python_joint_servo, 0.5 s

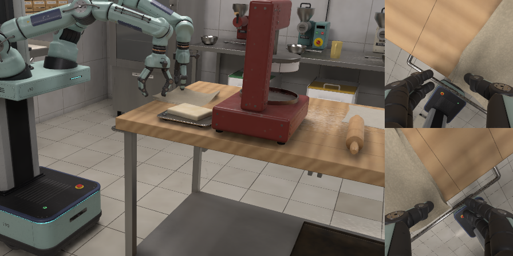R joints -41 78 -47 45 -4 95 116, 698 61 918, -6 -7 -100, -64 -76 10, 67, tips 0 -46 177, 15 44 178, -15 44 178. L joints -20 59 -45 65 -8 77 92, 715 295 918, -6 8 -100, 59 -80 -10, 68, tips 0 46 177, 15 -44 178, -15 -45 178. Torso joints 511. Camera 1608 -1516 1384, -39 86 -33, 90 43 5
right.servo_j([-0.710, 1.359, -0.816, 0.784, -0.061, 1.661, 2.022])
right.gripper.move(0.067)
right.move_thumb(0.000, -0.046, 0.177)
right.move_index(0.015, 0.044, 0.178)
right.move_middle(-0.015, 0.044, 0.178)
left.servo_j([-0.341, 1.034, -0.784, 1.142, -0.139, 1.353, 1.598])
left.gripper.move(0.068)
left.move_thumb(0.000, 0.046, 0.177)
left.move_index(0.015, -0.044, 0.178)
left.move_middle(-0.015, -0.045, 0.178)
torso.move(0.511)

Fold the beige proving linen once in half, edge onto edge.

right.servo_j([-0.678, 1.396, -0.795, 0.708, -0.084, 1.671, 1.945])
right.move_thumb(0.000, -0.045, 0.177)
right.move_index(0.015, 0.045, 0.178)
left.servo_j([-0.317, 1.044, -0.733, 1.123, -0.161, 1.314, 1.462])
left.move_middle(-0.015, -0.045, 0.177)
